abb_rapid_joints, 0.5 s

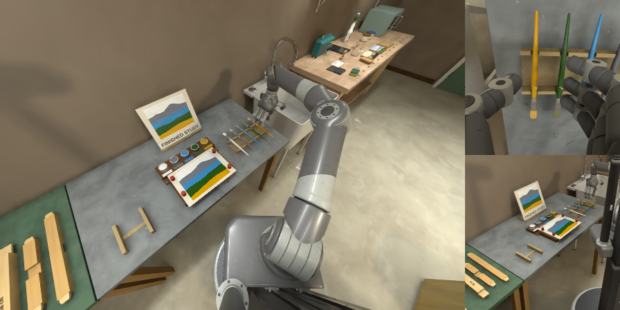R joints 29 67 61 59 -81 98 -143, 758 -27 118, -5 5 -100, -67 74 7, 55, tips 0 -40 176, 30 39 178, 0 38 178, -30 38 178. Torso joints 769. Base. Camera 13 159 778, 58 1 -81, 2 -100 0
MoveAbsJ [29.0,66.6,60.8,58.6,-80.6,98.0,-142.9], vmax, fine, tool0;
g_MoveTo 55.0;
Set_thumb [0.0,-39.8,175.9];
Set_index [30.3,38.8,178.3];
Set_middle [0.0,38.5,178.4];
Set_ring [-30.3,38.4,178.4];
Set_torso [768.7];
Set_base [0.0,0.0,0.0];

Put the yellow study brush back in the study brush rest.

MoveAbsJ [40.8,59.1,65.3,75.0,-77.0,94.8,-138.7], vmax, fine, tool0;
g_MoveTo 59.5;
Set_thumb [0.0,-42.5,175.8];
Set_index [30.3,40.7,178.1];
Set_middle [0.0,40.3,178.2];
Set_ring [-30.3,40.2,178.3];
Set_base [0.3,0.0,0.0];
